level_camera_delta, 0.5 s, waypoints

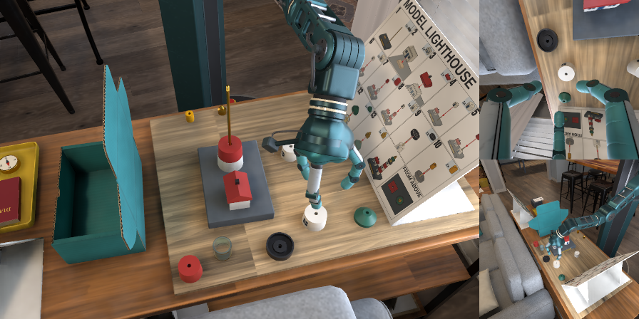R 151 643 421, 12 98 -17, 42 11 90, 65, tips 0 -41 153, 35 20 153, -35 20 152. Base. Camera 792, 0 80 60, 100 1 0

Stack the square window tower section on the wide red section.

R500574501501499500499t500500500i500500500m500500500 B500500500
